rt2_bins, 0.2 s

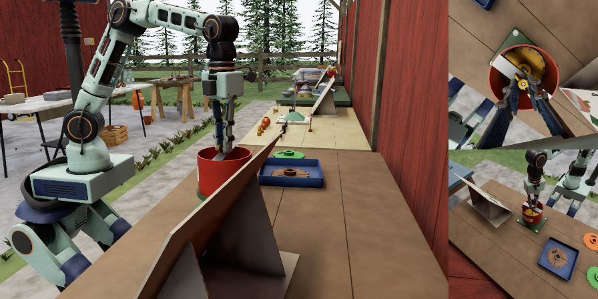R 520 -99 185, 0 0 -100, 82 -57 0, 18. Base. Camera 762 -947 417, -26 93 -27, 96 27 -2

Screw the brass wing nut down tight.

0 128 128 128 128 128 128 162 128 128 128
